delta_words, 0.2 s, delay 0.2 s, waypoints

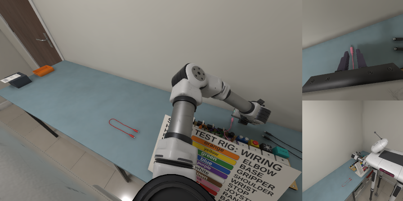R 523 566 425, 34 78 53, 84 1 -54, 23. Base. Camera 643, 0 71 71, 100 0 0

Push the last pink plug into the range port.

R right 3 down 29 away 13 tipaway 5 tipright 4 B501500500
